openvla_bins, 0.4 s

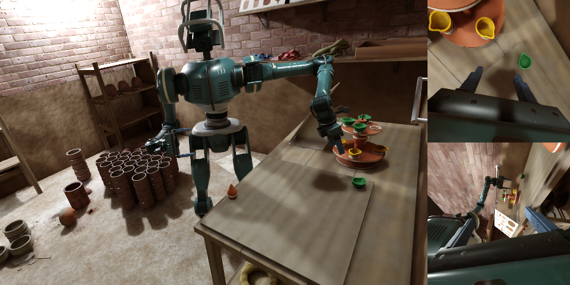R -115 -3 1144, 95 -13 -28, 15 98 8, 110. L 512 19 981, 47 80 37, 0 42 -91, 68. Base. Camera 655, -13 -89 -43

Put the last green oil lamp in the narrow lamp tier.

128 128 128 128 128 128 255 163 182 89 121 60 93 157 128 128 128
